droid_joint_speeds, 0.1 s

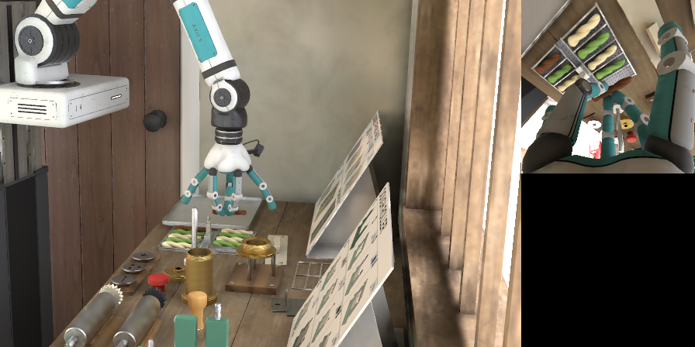R joints 5 39 115 1 27 74, 520 -37 915, -2 1 -100, 19 -98 -1, 11, tips 0 -14 147, 98 -32 140, 8 11 146, -8 11 147, -97 -31 141. Torso joints 794. Base. Camera 1112 -1692 1423, -29 93 -24, 95 30 2

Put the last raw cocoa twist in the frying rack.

[0.13, 0.13, -0.10, -0.02, -0.05, -0.02, 1.00, 0.000, 0.000, 0.000, 0.000, 0.000, 0.000, 0.000, 0.000, 0.000, 0.000, 0.000, 0.000, 0.000, 0.000, 0.000, 0.000, 0.000, 0.000, 0.00]
